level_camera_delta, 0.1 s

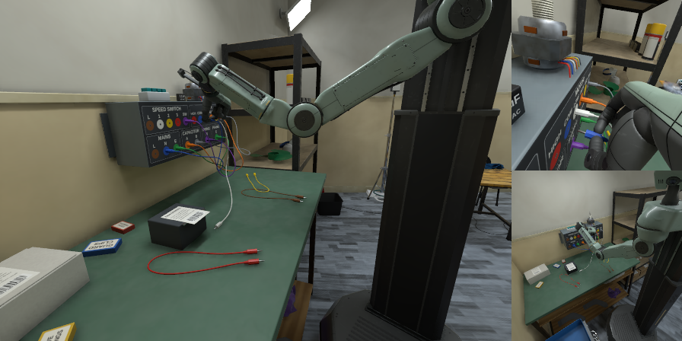R -186 65 953, -34 88 34, 50 -14 86, 0, tips 23 43 128, 25 67 131, 8 54 75, -13 52 67. Base. Camera 1173, -1 28 96, 100 3 0

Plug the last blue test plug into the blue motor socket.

R497500501500500500500t501505498i501496498m500500500r500500500 B500500500
